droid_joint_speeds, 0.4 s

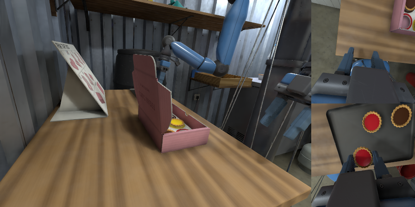R joints 39 -3 121 6 -107 -28, 370 -425 915, 20 -4 -98, -16 -99 1, 46. L joints 2 -14 130 10 -92 -11, 422 190 925, 40 -16 -90, -21 -98 8, 45. Torso joints 719. Base. Camera 834 295 1068, -51 -80 -32, -85 52 7

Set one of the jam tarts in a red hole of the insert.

[-0.92, -0.09, 0.14, -0.18, 0.00, 0.85, 0.53, 0.00, 0.00, 0.00, 0.00, 0.00, 0.00, 0.52, 0.000, 0.000, 0.000, 0.000]
